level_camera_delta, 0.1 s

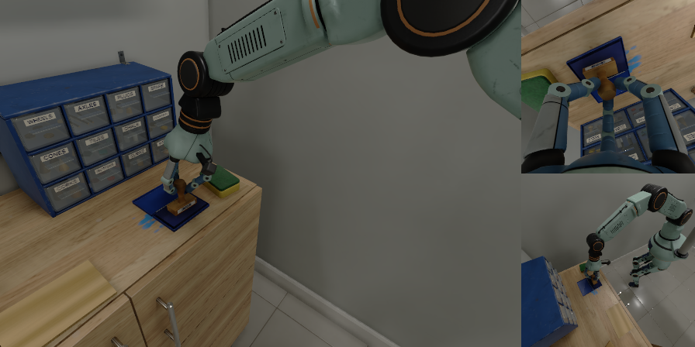R -149 392 489, -27 96 -1, -96 -27 -7, 24, tips 0 -21 146, 16 9 147, -17 10 146. Camera 1271, 4 58 81, 100 -8 0

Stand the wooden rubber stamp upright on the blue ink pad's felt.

R500503500500500500484t500503499i495497498m505498498
